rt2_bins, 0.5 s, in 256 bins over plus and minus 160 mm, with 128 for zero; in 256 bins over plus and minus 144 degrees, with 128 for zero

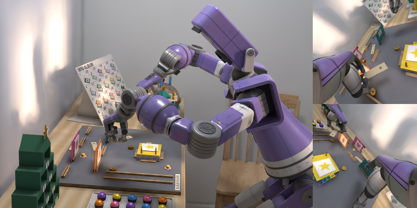R 481 -104 172, 0 1 -100, 91 42 0, 96, tips 15 -12 123, 23 103 125, 6 106 126, -10 40 66. L 564 212 120, -3 -1 -100, -77 64 1, 9, tips 18 -30 107, 19 -62 108, 7 -45 63, -10 -43 56. Base. Camera 365 1854 763, 4 -96 -28, -100 -5 6

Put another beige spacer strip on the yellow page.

0 128 128 128 128 128 128 0 128 128 128 128 128 128 128 128 128 128 128 128 77 72 117 127 128 99 255 128 128 128 128 128 128 128 128 128 128 128 128 128 128 128
